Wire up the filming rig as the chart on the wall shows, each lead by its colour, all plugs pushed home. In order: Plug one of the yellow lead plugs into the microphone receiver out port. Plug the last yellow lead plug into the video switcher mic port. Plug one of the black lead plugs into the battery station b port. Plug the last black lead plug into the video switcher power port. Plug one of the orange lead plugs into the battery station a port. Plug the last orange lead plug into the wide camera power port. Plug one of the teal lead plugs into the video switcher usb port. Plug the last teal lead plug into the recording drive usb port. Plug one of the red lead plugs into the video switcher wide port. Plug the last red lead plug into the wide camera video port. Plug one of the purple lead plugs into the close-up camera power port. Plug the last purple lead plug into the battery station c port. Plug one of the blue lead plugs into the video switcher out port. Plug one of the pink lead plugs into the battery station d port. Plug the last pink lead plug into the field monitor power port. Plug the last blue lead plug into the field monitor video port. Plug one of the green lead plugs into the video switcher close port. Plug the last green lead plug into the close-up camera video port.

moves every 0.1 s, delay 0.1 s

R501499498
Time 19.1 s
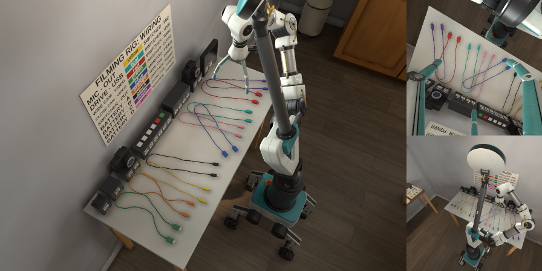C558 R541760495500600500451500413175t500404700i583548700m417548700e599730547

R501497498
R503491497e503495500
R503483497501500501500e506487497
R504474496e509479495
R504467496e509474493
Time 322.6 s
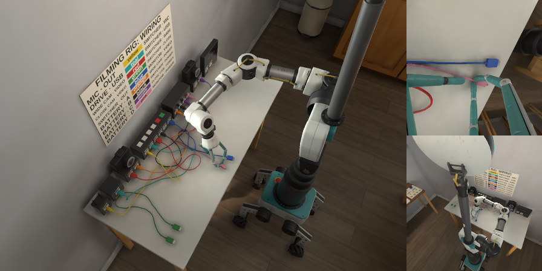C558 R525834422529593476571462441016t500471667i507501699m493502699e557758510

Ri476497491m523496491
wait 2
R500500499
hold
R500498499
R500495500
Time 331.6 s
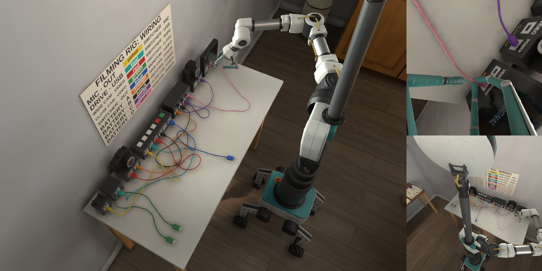C558 R525826578460590518418456536020t500471667i507507701m491507700e642747571

R499499499500500500500i491486493m517487492
Ri488487492m518489491
Ri485492494m519493492
Ri482497494m520499493
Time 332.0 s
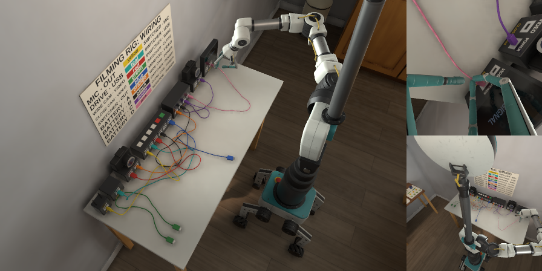C558 R524826579460590518418456536015t500471667i507497697m496496697e641747571

Ri498500496m500505499
Ri507505498m492509500
Ri509504498m491509500
Ri510504501m486508502
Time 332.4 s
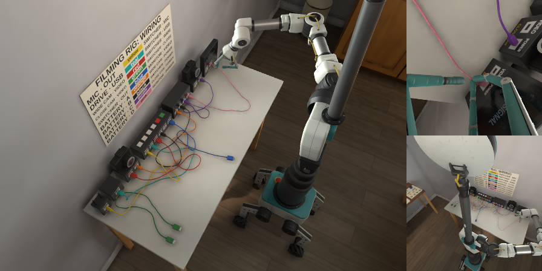C558 R524826578460590518418456536019t500471667i510500695m492503697e642747571

Ri502503503m496502502
Ri497503504m502500502
Ri496503503
hold
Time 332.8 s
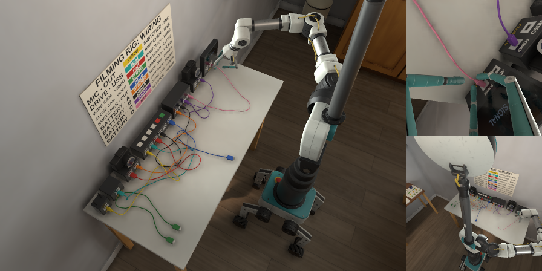C558 R524826578460590518418456536026t500471667i513505699m486507699e642747571

Ri499501500m502500500
Rm501500500
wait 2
R501497498
R502495497
R505489496
R508482493500501500500
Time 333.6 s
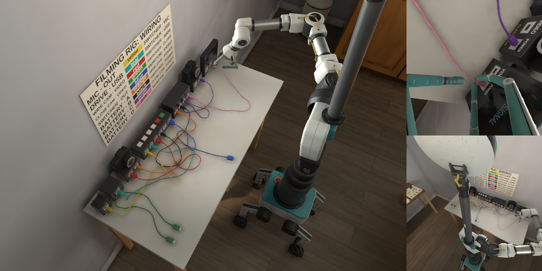C558 R525826578460590518418456536024t500471667i512506699m488506700e642746571

R510477485500504500500
R511474475500510500500
R509477459500518500500
R506481445500526499500e476481497
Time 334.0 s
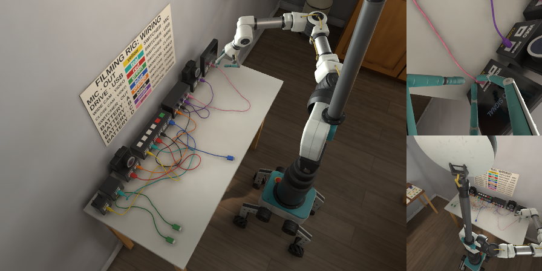C558 R528819574461590520420456541024t500471667i512506699m488506700e644744570

R502489431499534499500e453479493
R499494422499540499500e435476488
R497497417499544499500
R497499416500545499500
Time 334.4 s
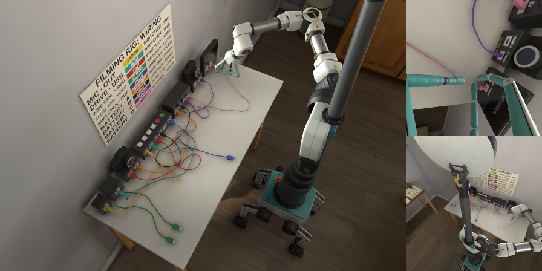C558 R529816556469590530436457564024t500471667i512506699m488506700e632738569

R496500416500546499500
R496501417500546500500
R496500417499546500500e417499453
R496501418499546500500e425501450
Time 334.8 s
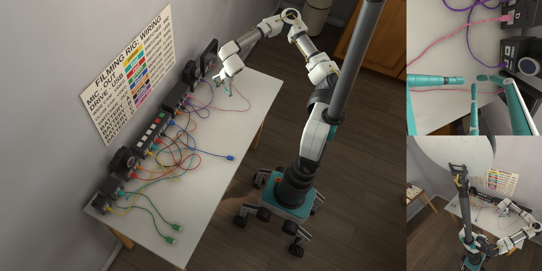C558 R529816527491591541480458588024t500471667i512506699m488506699e596733555

R496501419499546500500e432496445
R496501420499546500500e440497444
R497501421499546501500e449491443
R497501422499546501500e455495444
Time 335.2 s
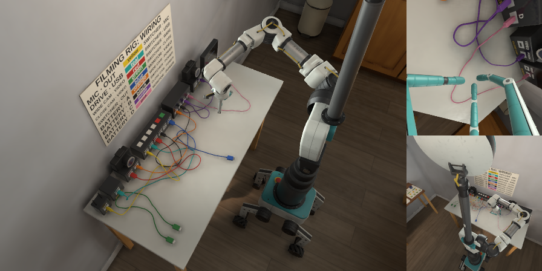C558 R529817502512591539525459588024t500471667i512506699m488506699e575732536

R497501423499546501500e463500450
R497502423499546501500e467511455
R498502424499545501500
R499502424499545501500
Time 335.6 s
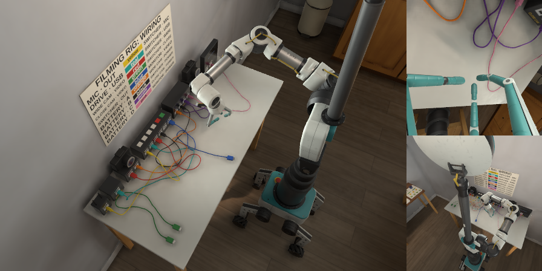C558 R529818476529592528565460565024t500471667i512506699m488506699e564733520

R500503425499545501500
R500505425500546501500
R501507426500546501500
R501509427500545502500
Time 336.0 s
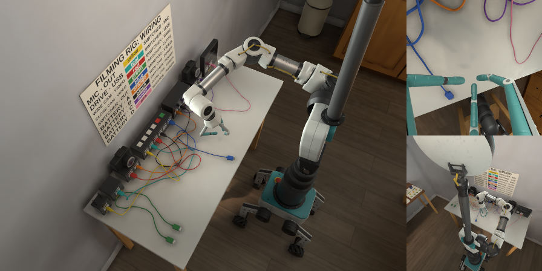C558 R529819452538592511588461525024t500471667i512506699m488506699e558738510

R502509432500541502500
R503509440500536501500
R503507453499529501500
R502505466499521501500
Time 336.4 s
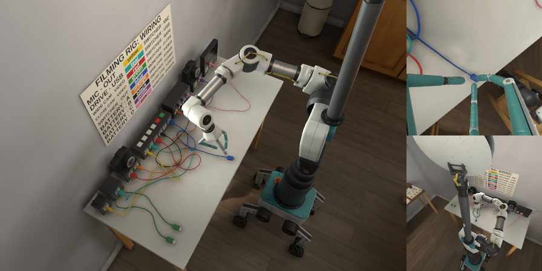C558 R530822432538593496592462489024t500471667i512506699m488506699e555741505

R501502480
R501501490500506500500
R501500496500502500500
hold
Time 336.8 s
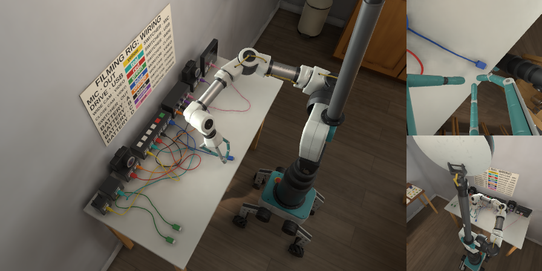C558 R530823422536593489588462472024t500471667i512506699m488506699e555743503

hold
R501504506500498500500
R501510513500497500500
R502517522500495500500
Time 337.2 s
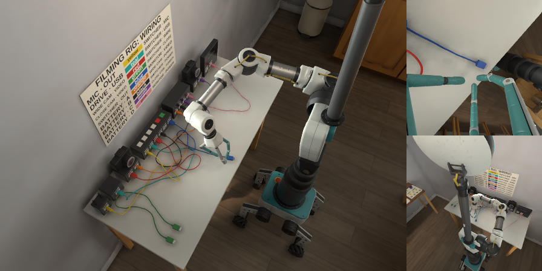C558 R530824423536593489589462473024t500471667i512506699m488506699e555743504

R502522527500494500500
R503523522500495500500
R503521514500496500500
R503515506
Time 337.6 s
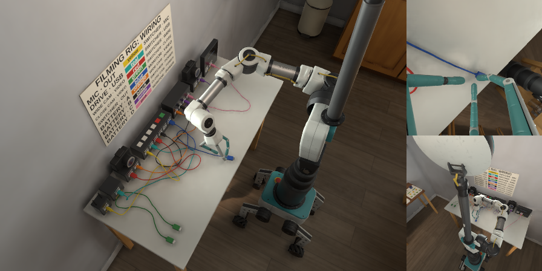C558 R531831431537593491590462478024t500471667i512506699m488506699e556747509

R503510501
R503505498
R503503498
hold
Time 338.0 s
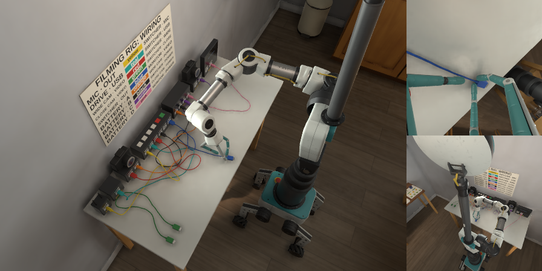C558 R532834432537593491590462479024t500471667i512506699m488506699e556748509

hold
hold
hold
Ri491495498m509495498
hold
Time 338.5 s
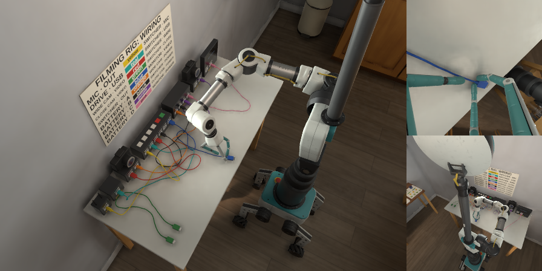C558 R532835432537593491590462479023t500471667i511506699m489506699e556749509

Ri493497499
Ri492497499m508497498
Ri488496497m512496497
Ri484495496m516495495
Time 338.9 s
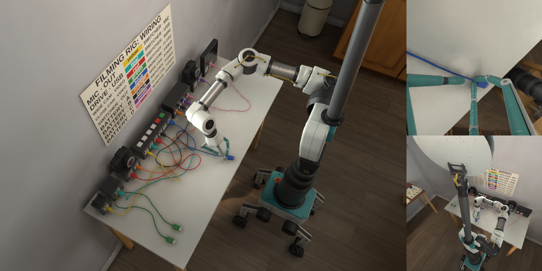C558 R532835432537593491590462479017t500471667i507503699m493503699e556748509

Ri481495493m519494493
Ri479495491m522494491
Ri478496491m522496491
hold
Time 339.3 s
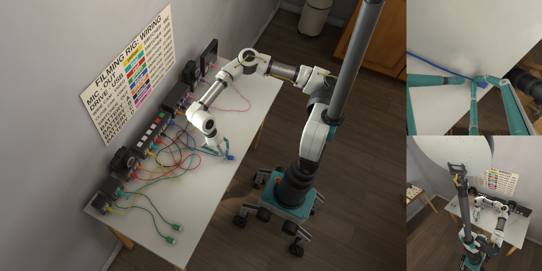C558 R532834432537593491590462479015t500471667i506502700m494502700e556748509

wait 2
R501499498
R501497498
R501495499
R500489500500499500500
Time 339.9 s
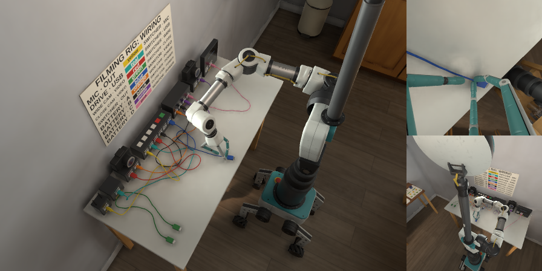C558 R532834432537593491590462479015t500471667i506501699m494502700e556748509

R500484503500496500500
R501478509500488500500
R501474516500478500500
R502473528500467500500
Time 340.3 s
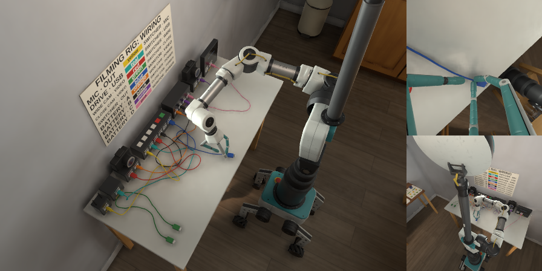C558 R532828435537593495592463489015t500471667i506502699m494502700e557745510

R503475538501459500500
R504480549501458500500
R504484556501461500500
R504489563501470500500
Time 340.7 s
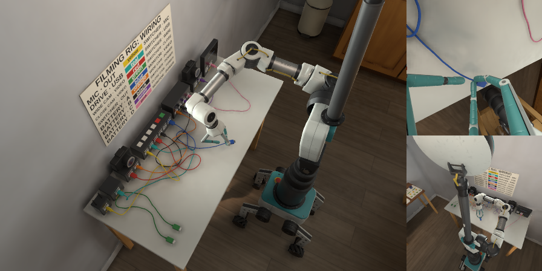C558 R533822447536593509590463524015t500471667i506502699m494502699e558740511

R504493568501477500500
R505496571501482500500
R505497572500485500500
R505497572500486500500
